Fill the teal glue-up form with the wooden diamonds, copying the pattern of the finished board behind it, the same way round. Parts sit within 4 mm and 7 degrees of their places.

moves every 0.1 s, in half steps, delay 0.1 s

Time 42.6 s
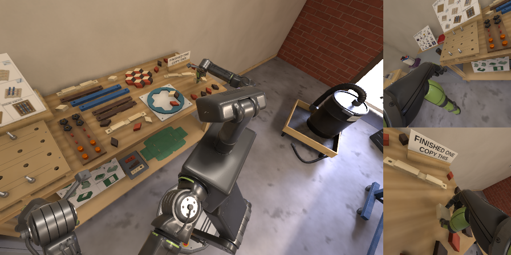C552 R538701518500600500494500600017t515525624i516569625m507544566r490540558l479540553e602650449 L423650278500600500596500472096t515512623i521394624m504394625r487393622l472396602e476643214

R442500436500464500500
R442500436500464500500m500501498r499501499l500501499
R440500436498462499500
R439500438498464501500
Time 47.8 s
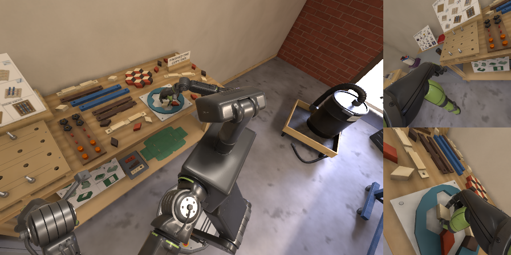C552 R486710462498600501405498531019t515524624i516571625m507545563r490542556l478542551e586671450 L423650278500600500596500472096t515512623i521394624m504394625r487393622l472396602e476643214

Rt500495500i500505500
Rt500493500i500507500m500499505r500500503l501498504
Ri500504500m500499506r500499504l500499503
Rm500500506r500500505l501498506
Rm499500506r500500504l500499503
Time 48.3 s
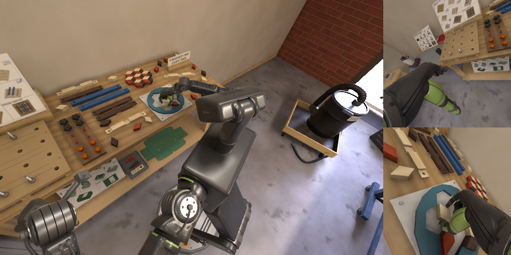C552 R486711462498600501405498531029t515517624i516577625m507544568r490542559l478540554e586671450 L423650278500600500596500472096t515512623i521394624m504394625r487393622l472396602e476643214

Rm499500505r500500503l500500503
Rm500500504r500500502l500500502
Rm500500502r500500502
R500496500l501500501
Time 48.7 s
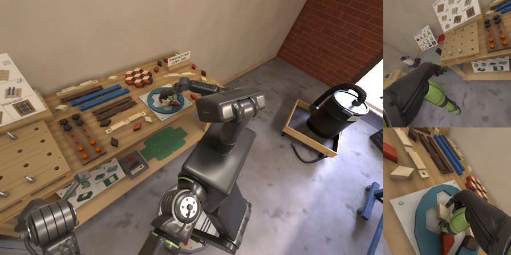C552 R486711462498600501405498531029t515516624i516577625m506544574r490542564l478539558e586671450 L423650278500600500596500472096t515512623i521394624m504394625r487393622l472396602e476643214

R501484498r500499501l501500501
R501472498r500499501
R495470496
R486474492500498500500r500499501l500500501
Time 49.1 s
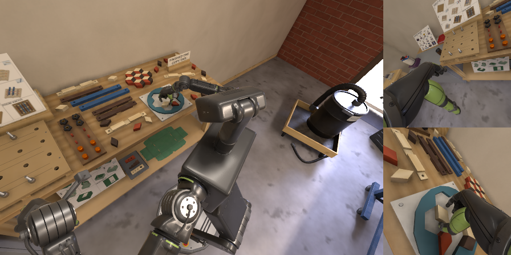C552 R486707462498600501405498531029t515516624i516577625m506544574r490541565l479539559e586670450 L423650278500600500596500472096t515512623i521394624m504394625r487393622l472396602e476643214

R466484481
R448494472
R429500460
R418500454498498499500
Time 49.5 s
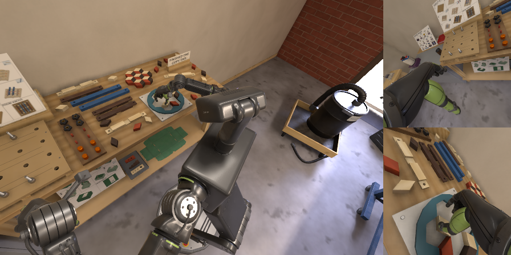C552 R475704456499600501405498530029t515516624i516577625m506544574r490540566l479539560e573675450 L423650278500600500596500472096t515512623i521394624m504394625r487393622l472396602e476643214

R413498451
R413498451
R413498451502498501500
R413498451
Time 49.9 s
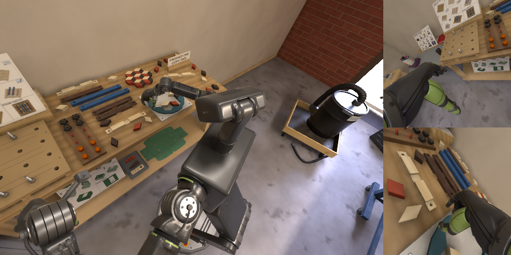C552 R458705446499600500404499529029t515516624i516577625m506544574r490540566l479539560e557679447 L423650278500600500596500472096t515512623i521394624m504394625r487393622l472396602e476643214

R415498451
R415498451
R414496453500498500500e415486464
R414498453e416480460
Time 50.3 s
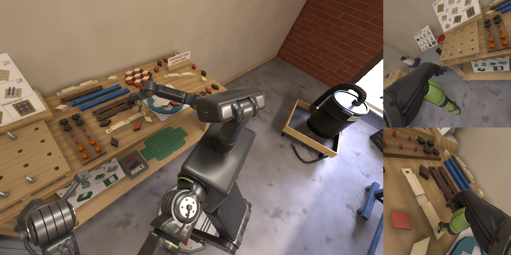C552 R439705435500600500404500528029t515516624i516577625m506544574r490540566l479539560e538680440 L423650277500600500596500472096t515512623i521394624m504394625r487393622l472396602e476643214

R414498453
R414498453
R414496453
R418498454501498502500
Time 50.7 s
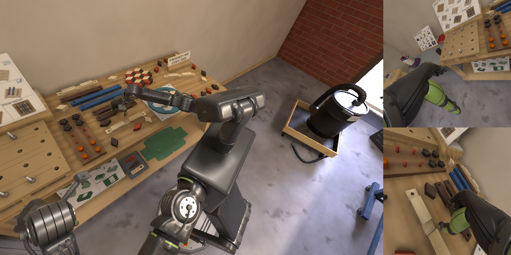C552 R420705425501600500404501528029t515516624i516577625m506544574r490540566l479539560e519675430 L423650277500600500596500472096t515512623i521394624m504394625r487393622l472396602e476643214

R427502459
R439506467500498500500
R457510477
R473512486e474478469
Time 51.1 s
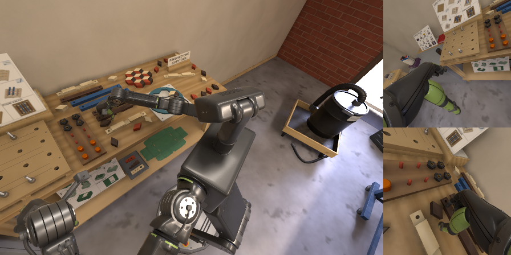C552 R403706415501600500403501526029t515516624i516577625m506544574r490540566l479539560e503666414 L423650277500600500596500472096t515512623i521394624m504394625r487393622l472396602e476643214

R489508495e490488486
Re497494497
hold
hold
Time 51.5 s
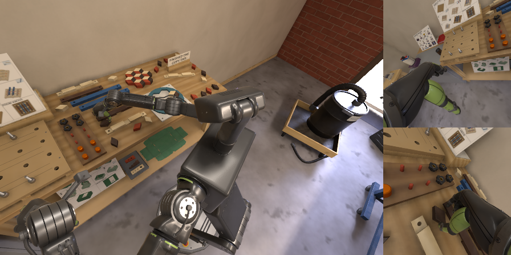C552 R402707415501600500403501526029t515516624i516577625m506544574r490540566l479539560e501665412 L423650278500600500596500472096t515512623i521394624m504394625r487393622l472396602e476643214

hold
hold
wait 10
R502504499
R502514494499500502500t500503500i500497500
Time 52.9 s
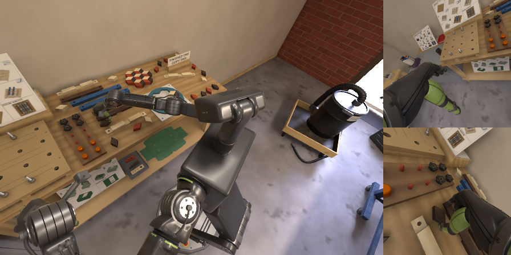C552 R402708414501600500403501526029t515516624i516577625m506544574r490540566l479539560e501665412 L423650277500600500596500472096t515512623i521394624m504394625r487393622l472396602e476643214

R502522494t500505500l500500499
R502524499i500497500l501500500
R504516501t499504500i499496500
R504508499t499504500
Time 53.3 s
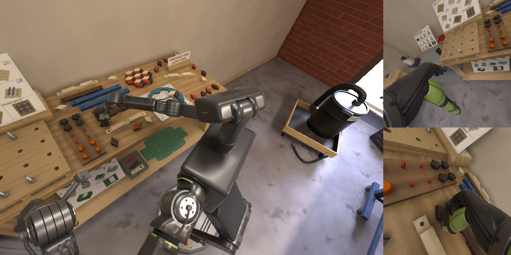C552 R401713414500600500403500526023t515521624i515573625m506544574r490540566l479539560e502667411 L423650277500600500596500472096t515512623i521394624m504394625r487393622l472396602e476643214

Rt500504500i500496500
Rt500504500i500496500
Rt500501500i500496500
Rt500503499
R502496501t501508498i501493498m500500498r500500498l500500498
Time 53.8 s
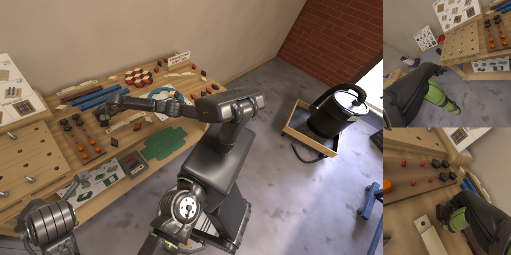C552 R401713414500600500403500526019t515524624i515570626m506544574r490540566l479539560e502667411 L423650277500600500596500472096t515512623i521394624m504394625r487393622l472396602e476643214

R502484501t501513497i501489497m500500497r500500497
R504468501500498500500i501488497m500500497r500500497l500500497e500484508
R511452505500492500500t501513497m500500497r500500497e504480522
R521446513500486500500m500500497r500500497l501500498
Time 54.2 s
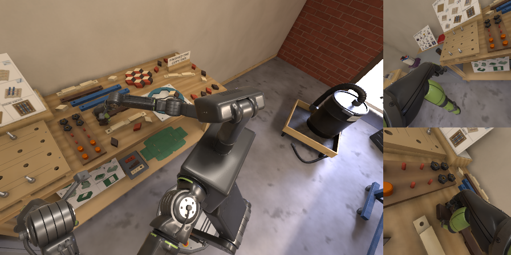C552 R402709414500600500403500525017t515525624i515569625m506544571r490540563l479539557e502666412 L423650277500600500596500472096t515512623i521394624m504394625r487393622l472396602e476643214

R539456524500480500500m500500497r500500497l501501498
R556472536500474500500
R575488548498470499500m500500497r500501497l500500498
R588494556498470499500
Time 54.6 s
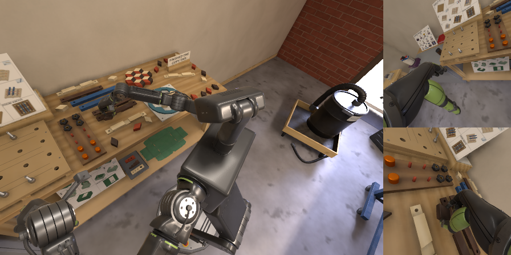C552 R413701421499600500400499506017t515525624i515569625m506544567r490540559l479540554e512668426 L423650277500600500596500472096t515512623i521394624m504394625r487393622l472396602e476643214

R593500559498470499500m500500497r500501498l500500498
R593500559498470499500
R595500560499472498500m500501498r499501498l500501498
R595498560499472498500
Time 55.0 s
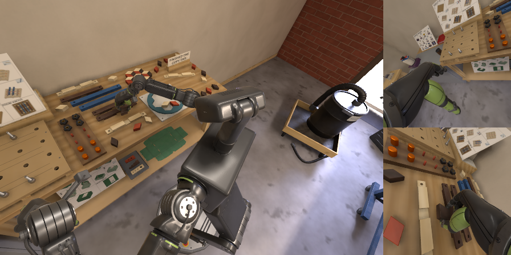C552 R432701434500600500401500484017t515525624i515569625m506544564r490541557l479540552e529672439 L423650278500600500596500472096t515512623i521394624m504394625r487393622l472396602e476643214

R593498559498470499500
R592498561498470499500t500512497r500502499l500501499
R594498562500470500500
R593498559500470500500e567488529
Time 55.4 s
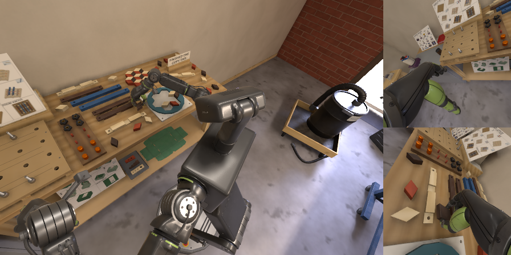C552 R452701447499600500407499463017t514525624i515569625m506545563r490543556l478542551e545673447 L423650277500600500596500472096t515512623i521394624m504394625r487393622l472396602e476643214

R593500559499472498500
R591498559499472498500
R581498552498470499500
R568498544500472500500
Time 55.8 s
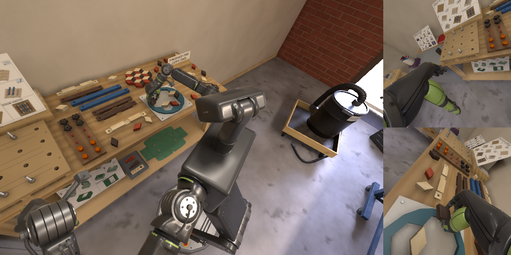C552 R469701458500600500416500446017t514525624i515570625m506545563r490543555l478542551e555670450 L423650278500600500596500472096t515512623i521394624m504394625r487393622l472396602e476643214

R549498532501476498500
R533496523501480498500
R516494509
hold
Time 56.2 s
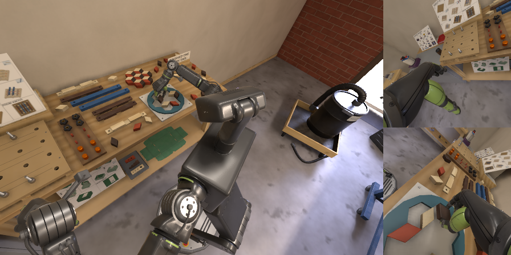C552 R478701465500600500426500433017t514525624i515570625m506545563r490543555l478542551e559668452 L423650278500600500596500472096t515512623i521394624m504394625r487393622l472396602e476643214

R502498499500500500500 L502498499
hold
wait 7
R501498498
hold
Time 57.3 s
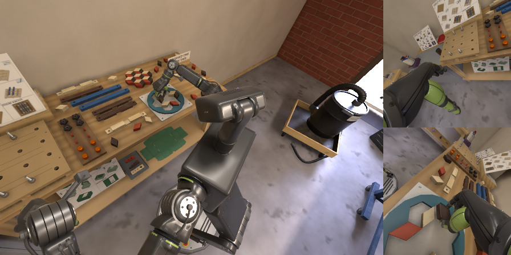C552 R478701465500600500426500433017t514525624i515570625m506545563r490543555l478542551e559668452 L423650278500600500596500472096t515512623i521394624m504394625r487393622l472396602e476643214

hold
hold
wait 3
R504506501499500502500
R504514499
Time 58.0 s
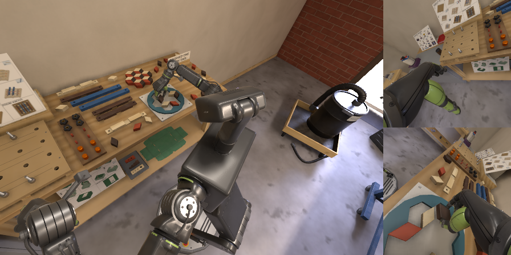C552 R478701465500600500426500433017t514525624i515570625m506545563r490543555l478542551e559668452 L423650278500600500596500472096t515512623i521394624m504394625r487393622l472396602e476643214

R504516499
R502512499
R502514501
R502516501
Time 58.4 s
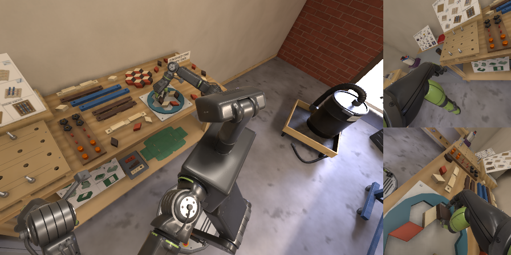C552 R478705465499600500426499433017t514525624i515570625m506545563r490543555l478542551e559670451 L423650278500600500596500472096t515512623i521394624m504394625r487393622l472396602e476643214

R502518501
R502518499
R502516499
R502512499
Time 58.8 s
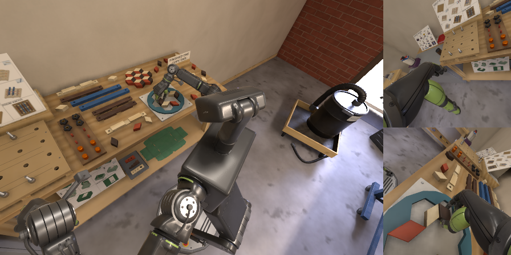C552 R478710465499600499426499433017t514525624i515570625m506545563r490543555l478542551e560672451 L423650278500600500596500472096t515512623i521394624m504394625r487393622l472396602e476643214

R501506498
hold
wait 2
Rt500506499i501494499
Rt499500500i500499500
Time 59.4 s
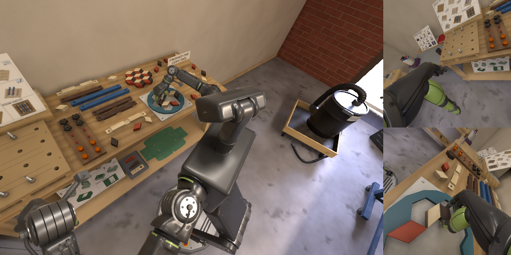C552 R478710465499600499426499433018t514525624i515570625m506545563r490543555l478542551e560672450 L423650278500600500596500472096t515512623i521394624m504394625r487393622l472396602e476643214

Rt500498500i500502500
Rt500496500i500504500
Rt500493500i500507500m500499503r500499502l500499501
Rt501494500m500499506r500496504l501498505
Ri500503500m500500506r500499505l500499504
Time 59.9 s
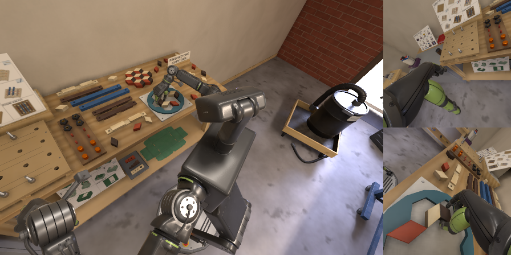C552 R478711465499600499426499433026t514519624i514576625m506544565r490542557l478541551e560672450 L423650278500600500596500472096t515512623i521394624m504394625r487393622l472396602e476643214

Rm500500506r500499503l501498504
Rm500500505r500501504l501499504
Rr500500504l501499504
Rm500500502
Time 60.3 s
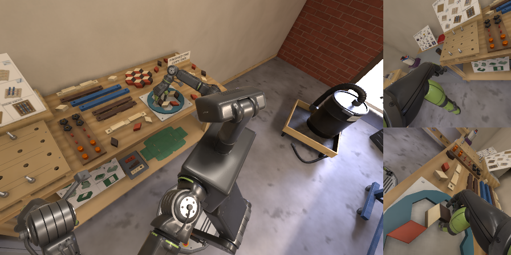C552 R478711465499600499426499433029t515517624i514577625m506544573r490541562l479539557e560672450 L423650278500600500596500472096t515512623i521394624m504394625r487393622l472396602e476643214

Rr500500502
R502490499r500500502l500500501
R502478499
R501470496499504502500r500499501
